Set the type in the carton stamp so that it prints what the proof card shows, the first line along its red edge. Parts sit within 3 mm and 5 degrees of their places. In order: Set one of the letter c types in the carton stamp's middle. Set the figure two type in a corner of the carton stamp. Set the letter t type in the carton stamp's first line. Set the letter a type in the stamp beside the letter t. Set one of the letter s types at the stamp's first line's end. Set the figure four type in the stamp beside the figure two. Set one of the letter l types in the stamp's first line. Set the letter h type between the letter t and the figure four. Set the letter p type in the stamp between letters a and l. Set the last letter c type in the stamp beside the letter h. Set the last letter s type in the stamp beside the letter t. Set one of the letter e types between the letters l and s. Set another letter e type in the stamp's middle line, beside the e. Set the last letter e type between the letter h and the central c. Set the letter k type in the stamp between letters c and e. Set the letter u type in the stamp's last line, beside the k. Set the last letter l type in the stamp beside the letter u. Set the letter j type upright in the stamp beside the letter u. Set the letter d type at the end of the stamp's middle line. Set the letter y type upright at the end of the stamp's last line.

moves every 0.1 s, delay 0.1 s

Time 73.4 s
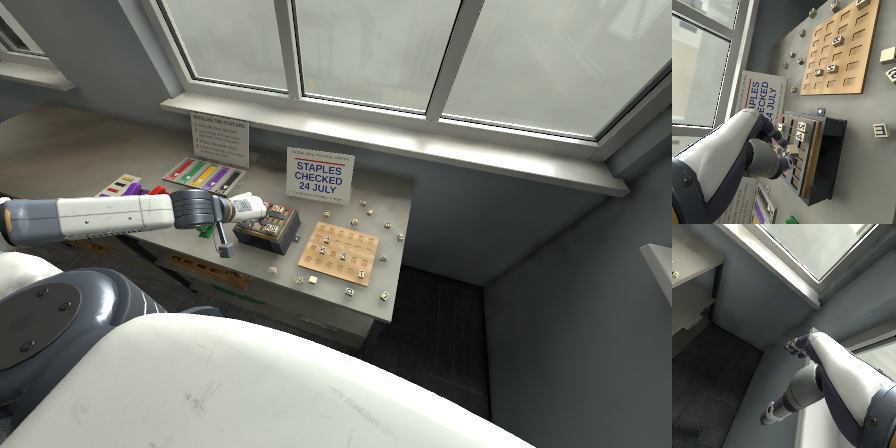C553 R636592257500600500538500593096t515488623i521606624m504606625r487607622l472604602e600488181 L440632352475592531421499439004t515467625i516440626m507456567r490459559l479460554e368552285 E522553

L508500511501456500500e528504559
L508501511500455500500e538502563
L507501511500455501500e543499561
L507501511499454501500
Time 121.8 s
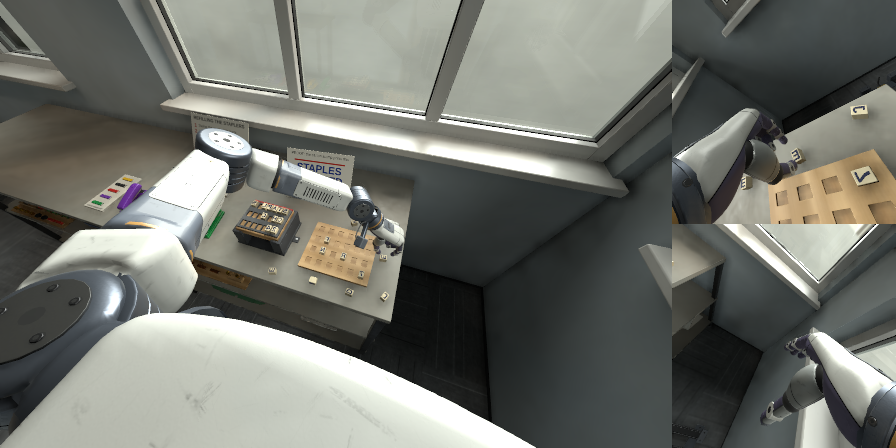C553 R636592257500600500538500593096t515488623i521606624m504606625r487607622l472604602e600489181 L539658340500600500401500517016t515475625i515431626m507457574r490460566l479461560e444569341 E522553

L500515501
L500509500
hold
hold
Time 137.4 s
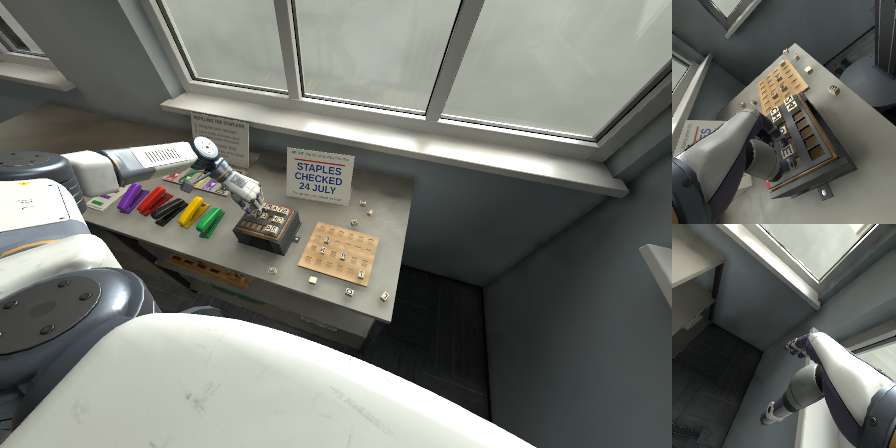C553 R636592256500600500538500593096t515488623i521606624m504606625r487607622l472604602e600489181 L430642371500600500404500529010t515471625i515436625m507457573r490459564l479461559e384559313 E522553

L509478476500496500500
L519485455500493500500m500500501r500501501
L524496441500490500500
L526507437500488500500
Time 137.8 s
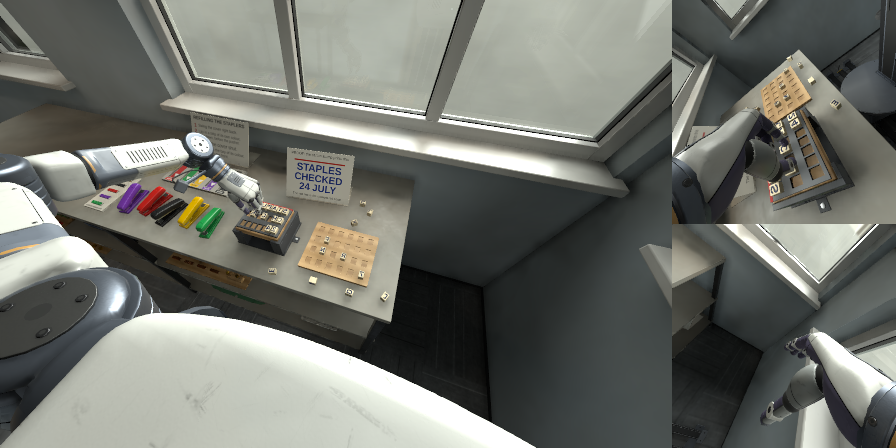C553 R636592256500600500538500593096t515488623i521606624m504606625r487607622l472604602e600489180 L434634361500600501403500524010t515471625i515436625m507457574r490459566l479461560e377555304 E522553

L526518439499488500500
L525526443499488500500
L519534456499490499500
L513537470500493499500
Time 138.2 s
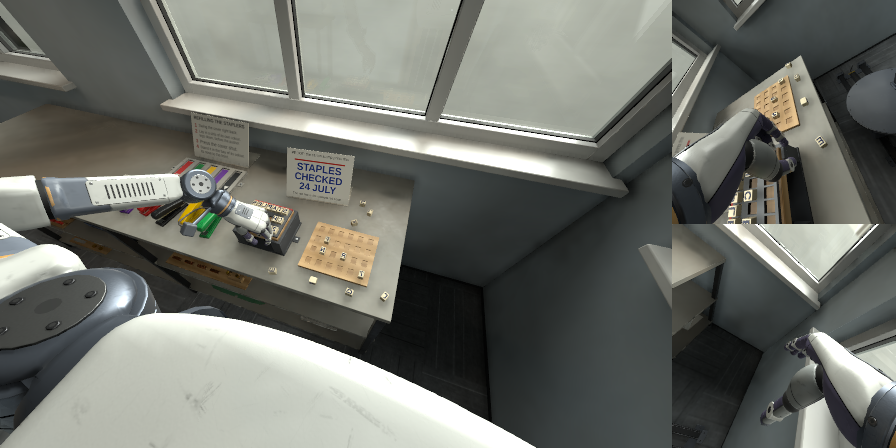C553 R636592257500600500538500593096t515488623i521606624m504606625r487607622l472604602e600489181 L443639340499600500400499509010t515471625i515436625m507457574r490460566l479461560e371552292 E522553

L507534484500496499500
L502524495
L500513500500499500500
hold
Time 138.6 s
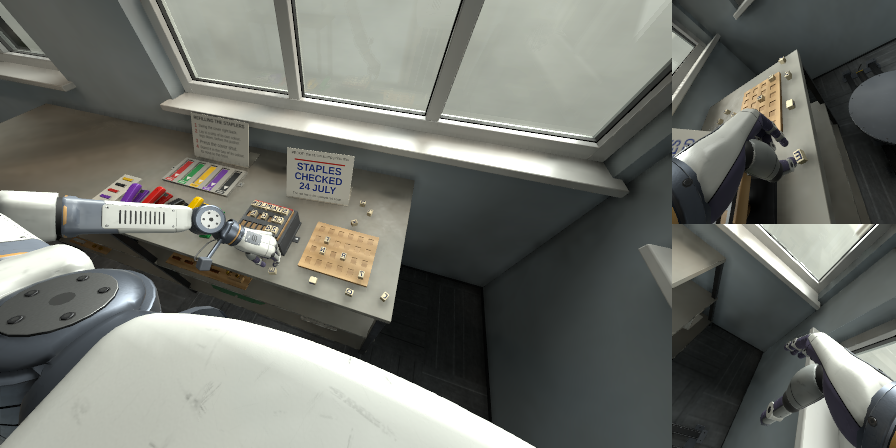C553 R636592256500600500538500593096t515488623i521606624m504606625r487607622l472604602e600489181 L448654328500600500400500500010t515471625i515436625m507457574r490460566l479461560e372555295 E522553

hold
hold
L500500500
L500501500t500505500i500495500
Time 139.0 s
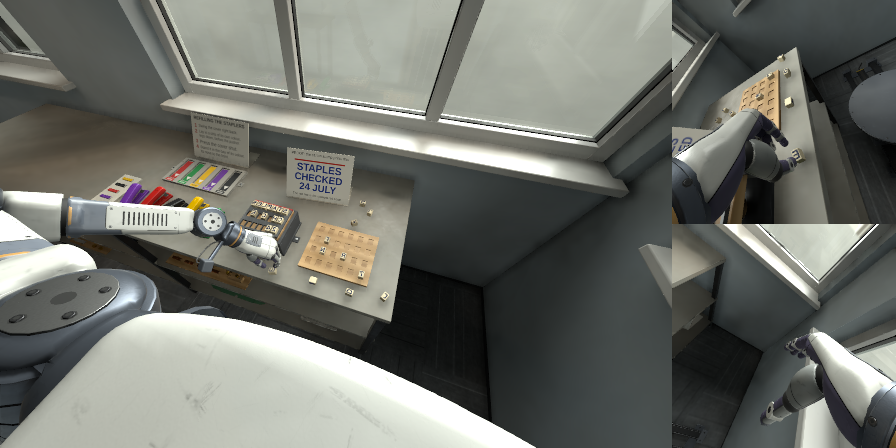C553 R636592257500600500538500593096t515488623i521606624m504606625r487607622l472604602e600489181 L448655328500600500400500500010t515471625i515436625m507457574r490460566l479461560e372555295 E522553

L500505500
L501510500
L501515500500499500500t500501500i500499500
L500517500
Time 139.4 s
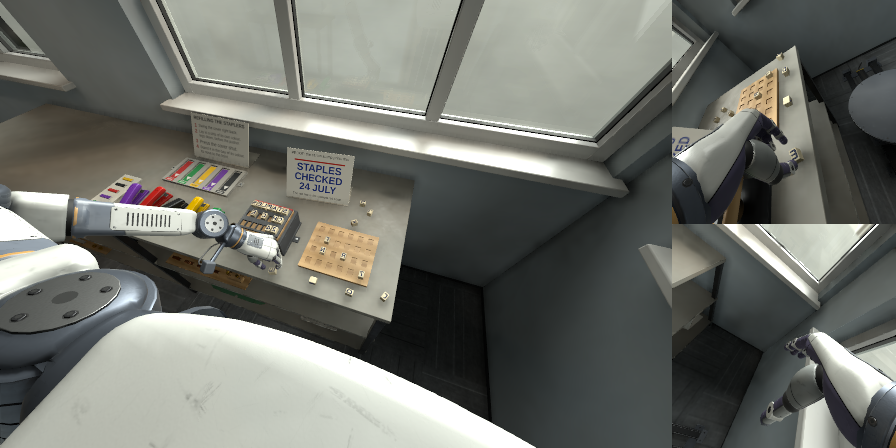C553 R636592257500600500538500593096t515488623i521606624m504606625r487607622l472604602e600489181 L448657328500600500400500500016t515475625i515431625m507457574r490460566l479461560e373556297 E522553

L500514500
L500510501
hold
hold
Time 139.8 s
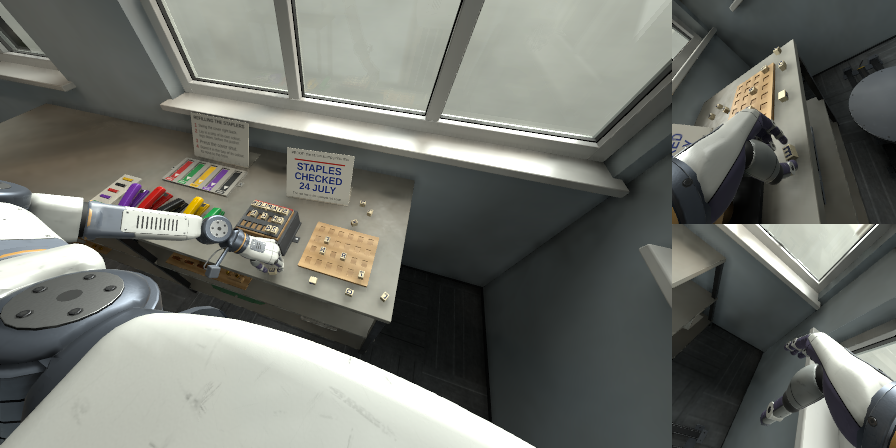C553 R636592256500600500538500593096t515488623i521606624m504606625r487607622l472604602e600489181 L448663328500600500400500499017t515475625i515431625m507457574r490460566l479461560e375558299 E522553

L500500500
hold
Lt500494500i500504500
hold
Lt500494500i500504500
Lt500495500i500505500
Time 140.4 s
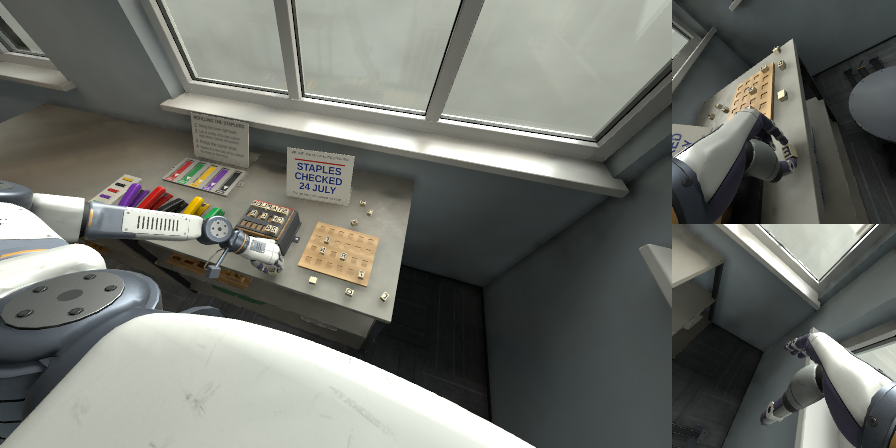C553 R636592256500600500538500593096t515488623i521606624m504606625r487607622l472604602e600489181 L448663328500600500400500499011t515471625i515434625m507457574r490460566l479461560e375559299 E522553

Lt500499500i500501500
Lt500495498i500504498m500500499r500500499l500500499
L500498500t500494498i501505498m500500497r500500497l501500497
L500490500500498500500t500493498i501506499
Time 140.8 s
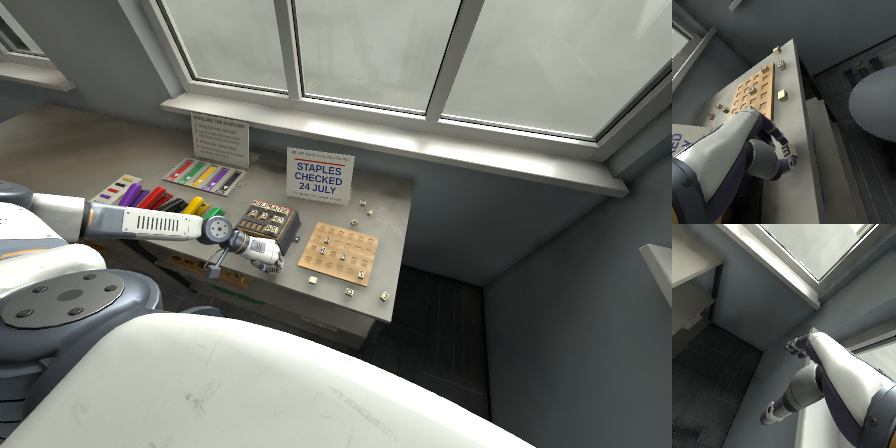C553 R636592256500600500538500593096t515488623i521606624m504606625r487607622l472604602e600489181 L448663328500600500400500499008t515469625i515435625m507457574r490460565l478461559e375559299 E522553

L500479501500494500500m500500497r500500497l501499497
L499464505500486500500m500500497r500500497
L498454510500478500500m500500497l500499498
L498453518500471500500
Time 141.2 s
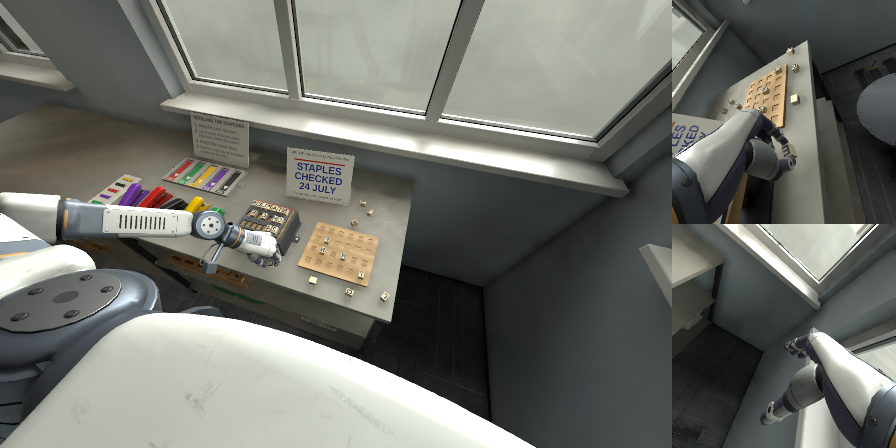C553 R636592256500600500538500593096t515488623i521606624m504606625r487607622l472604602e600489181 L448652330500600500401500485008t515469624i515435626m507456570r490460561l479460555e372555294 E522553

Re500499500 L498456525500468500500m500500497r500499498l500499498e491490476
L497461534499465499500e494497484
L496466542500463499500
L494474548500463500500
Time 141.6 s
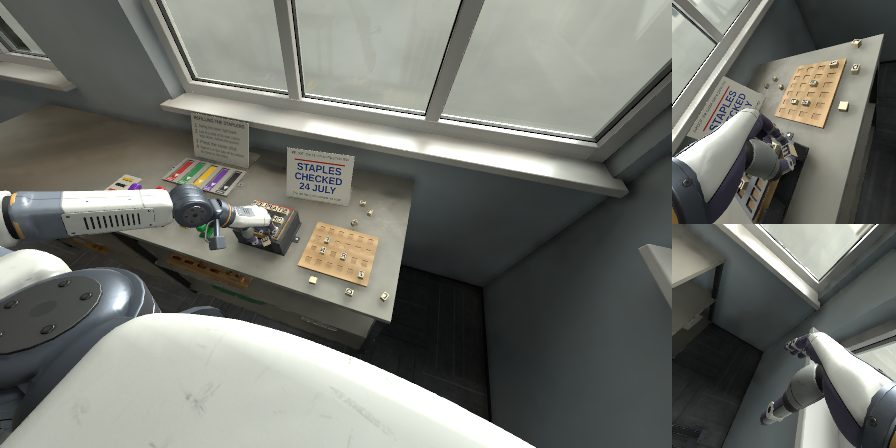C553 R636592257500600500538500593096t515488623i521606624m504606625r487607622l472604602e600489181 L447636339500600500415500448008t515469624i515435626m507456567r491459559l479459553e368550285 E522553

L495480554500463500500
L495493551500466500500
L496511539500473500500
L497522525500481500500
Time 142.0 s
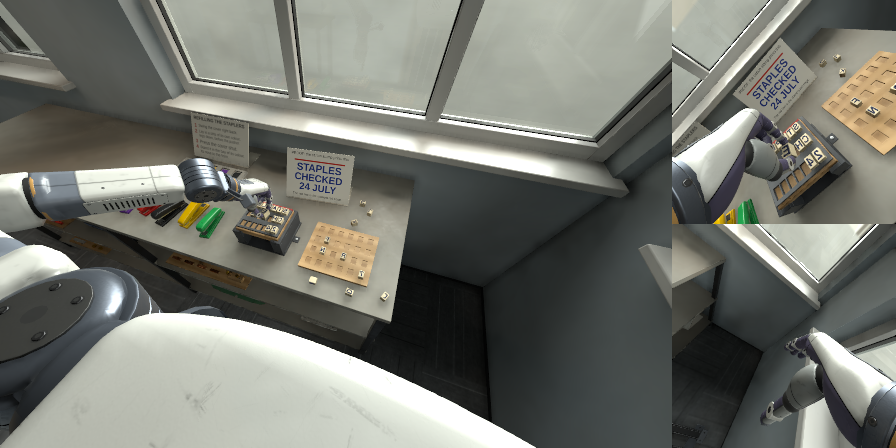C553 R636592257500600500538500593096t515488623i521606624m504606625r487607622l472604602e600489181 L445628360500600500451500413008t515468624i515435626m507456566r490459559l479459553e370552292 E522553

L499523511500489500500
L500517503500495501500
hold
L500503499
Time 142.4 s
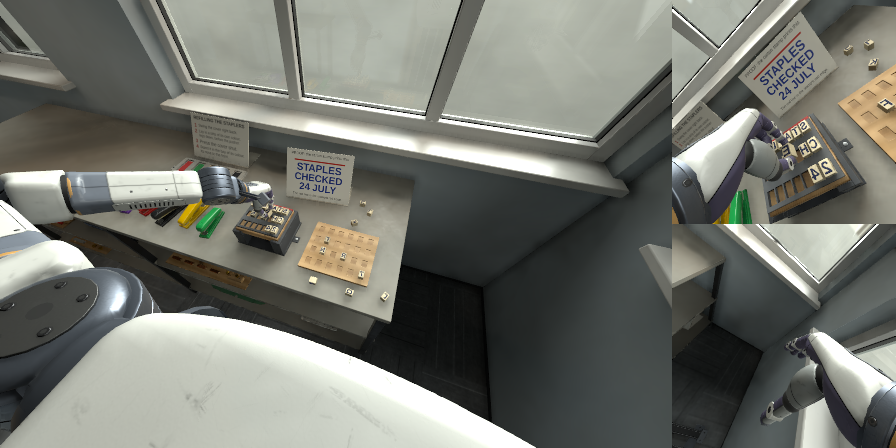C553 R636592256500600500538500593096t515488623i521606624m504606625r487607622l472604602e600489181 L444636366500600500468500405008t515468624i515435626m507456566r490459559l479459553e374554299 E522553

hold
hold
L500505499501498499500
L500510498501497499500
L500511498500497500500
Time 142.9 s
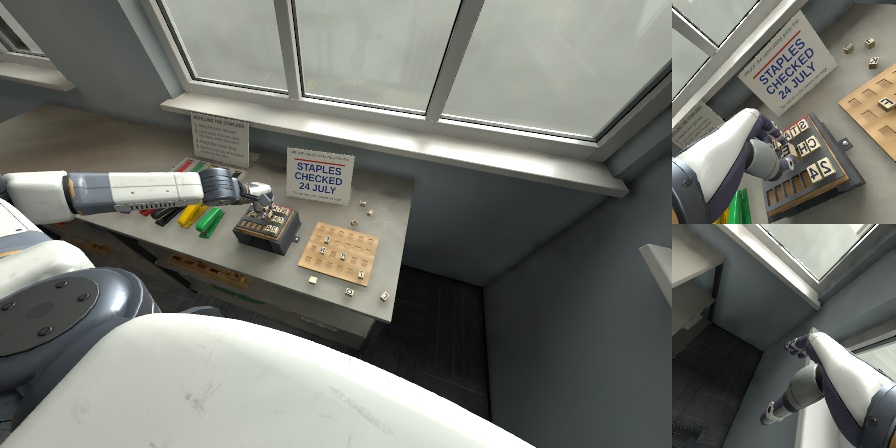C553 R636592256500600500538500593096t515488623i521606624m504606625r487607622l472604602e600489181 L444637366500600500469500405008t515468624i515435626m507456566r490459559l479459553e374554299 E522553

L500507500t502494499r499499500
L500505501
L500504500
L500505500
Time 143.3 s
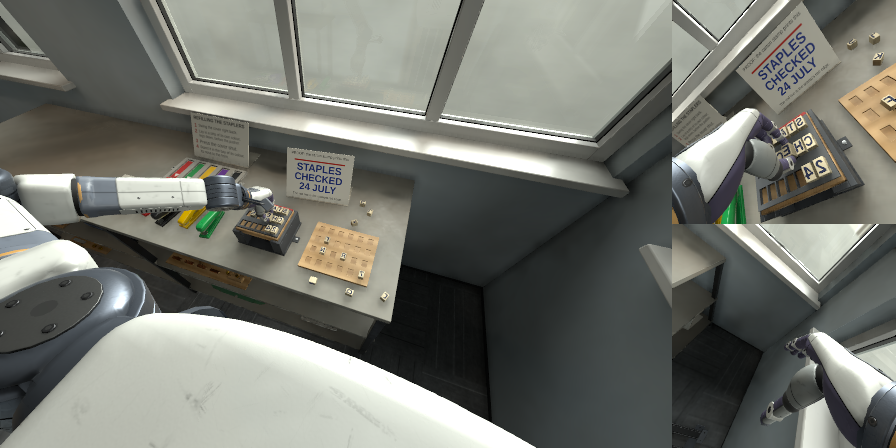C553 R636592256500600500538500593096t515488623i521606624m504606625r487607622l472604602e600489181 L444640366500600500472500404008t516468625i515435626m507456566r490459559l479459553e375555300 E522553

L500505500
L500504500
hold
hold
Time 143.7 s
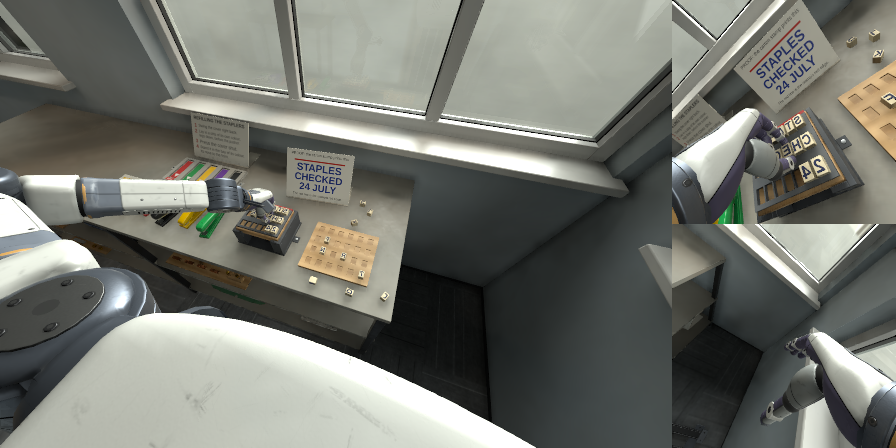C553 R636592256500600500538500593096t515488623i521606624m504606625r487607622l472604602e600489181 L444642366500600500472500404008t516468625i515435626m507456566r490458559l479459553e375556301 E522553

Lt500496499i500505499
L500500500t500499500i500502500
Lt500501500i500499500
Lt500503500i500497500
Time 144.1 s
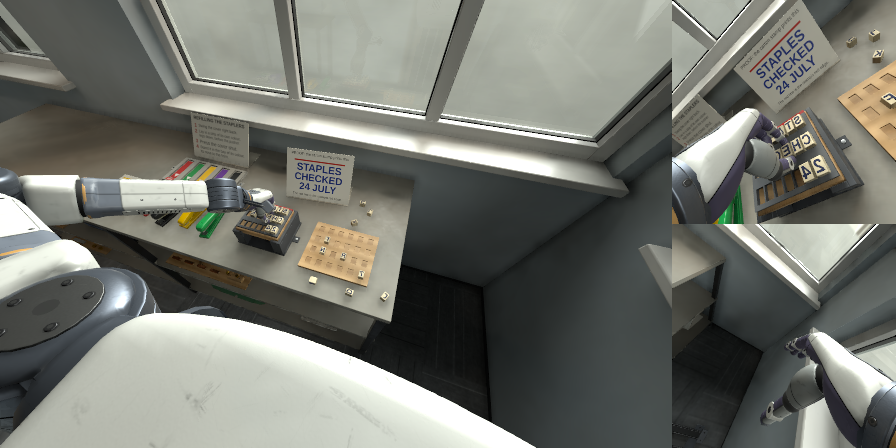C553 R636592257500600500538500593096t515488623i521606624m504606625r487607622l472604602e600489181 L444642366500600500472500404008t516469625i515435626m507457566r490458559l479459553e375556301 E522553

Lt500505500i500495500
Lt500507500i500495500m500500502r500500502l500501502
Li500497500
Lm499500506
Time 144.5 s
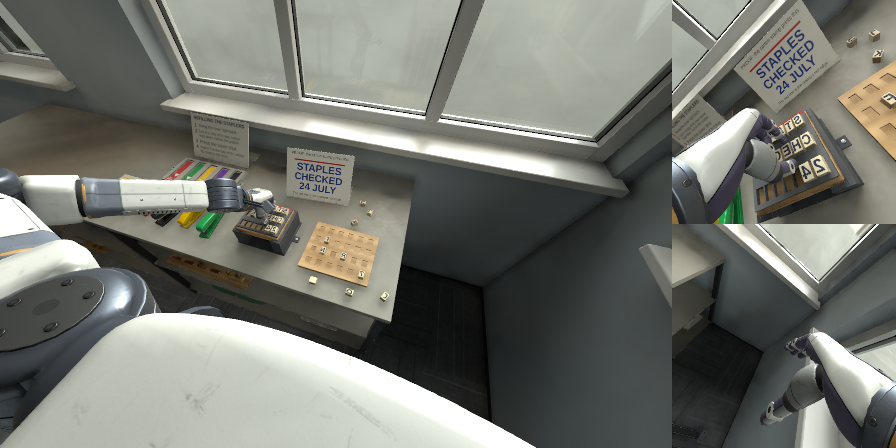C553 R636592257500600500538500593096t515488623i521606624m504606625r487607622l472604602e600489181 L444642366500600500472500404016t516475625i515431626m507457567r490459560l478460554e375556301 E522553

L500500500t499500500i500498500m499500506r500500502l500500502
L500499500m500500502
L500497499m500500502r500500502
L501488500500501500500i499498500r500500502l500500502
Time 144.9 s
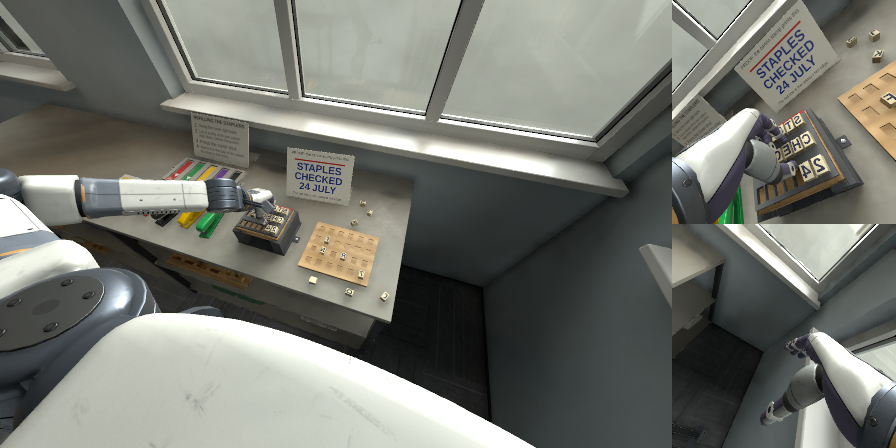C553 R636592256500600500538500593096t515488623i521606624m504606625r487607622l472604602e600489181 L444642366500600500472500404018t515476625i515430626m506457572r490459562l478460557e375556301 E522553

L505480500500503500500i499501500r500500502
L523480503500508500500r500500502
L543486507500514500500i500502500l501500501e515502525
L558496511500520500500r500501501e527505539
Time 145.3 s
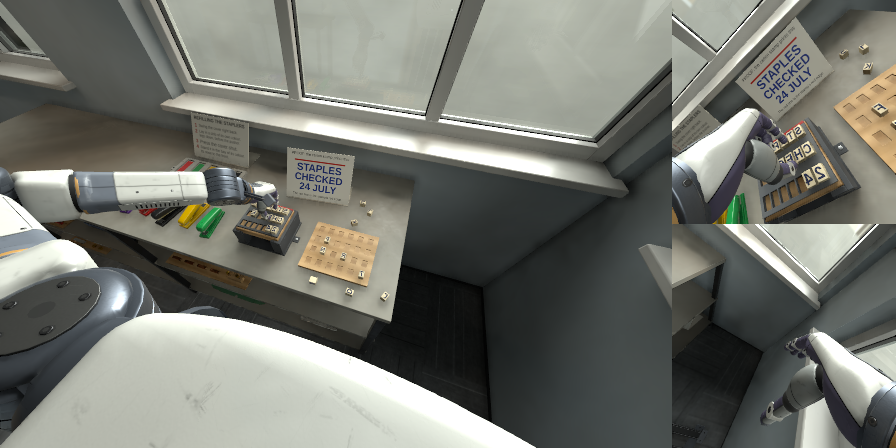C553 R636592257500600500538500593096t515488623i521606624m504606625r487607622l472604602e600489181 L448636366500600501467501406018t515476625i515430626m506457574r490459565l478460558e375555301 E522553

L564504512500524500500r500501501
L565510510499526500500l500501501
L564511510500527500500
L563513510500528500500
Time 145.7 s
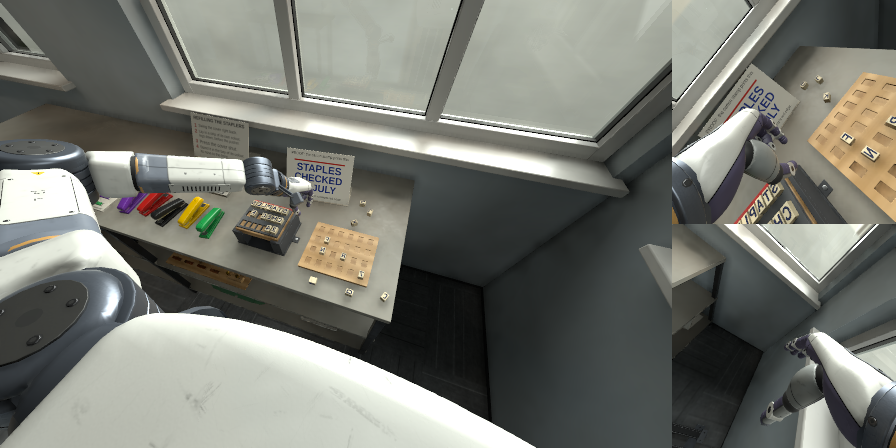C553 R636592256500600500538500593096t515488623i521606624m504606625r487607622l472604602e600489181 L476637370500600500435500424017t515476625i515430626m506457574r490460566l478461559e388558317 E522553

L564515510500528500500e553505538
L563517511500526499500e556505534
L560519511501524499500e557509528
L550522508501520500500
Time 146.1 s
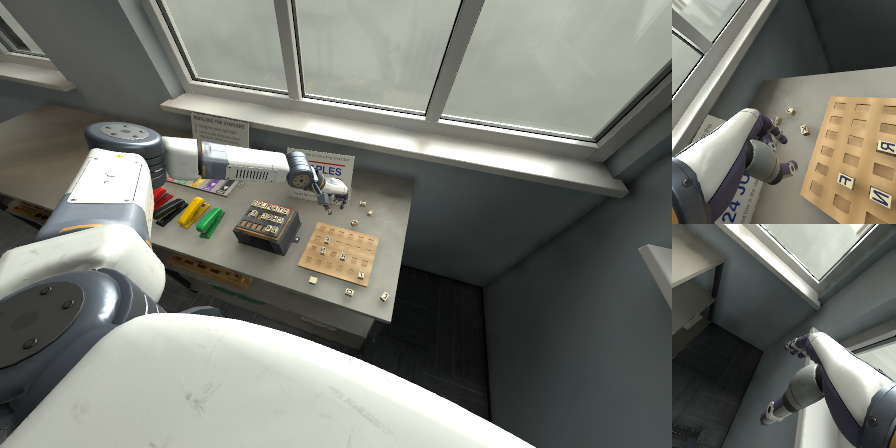C553 R636593256500600500538500593096t515488623i521606624m504606625r487607622l472604602e600488181 L502644375500600499411500454017t515476625i515430626m506457574r490460566l478461560e409560333 E522553

L538524505500515500500
L522523503500509500500
L509519502501504499500
L501511501
